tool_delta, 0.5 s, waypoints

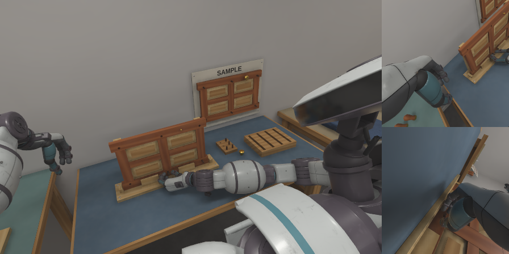R -175 762 846, -36 23 90, -90 16 -40, 21, tips 21 38 153, 34 78 154, 9 82 155. L -514 475 618, 0 100 0, 8 0 -100, 37, tips 22 -29 153, 33 -86 155, 9 -86 155. Base. Camera 1610, -4 50 87, 100 9 0

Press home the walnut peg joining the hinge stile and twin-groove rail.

R499520483499513511498t500500500i500499501m500496499 L500500500500500500501t500501500i500499500m500500500 B500500500
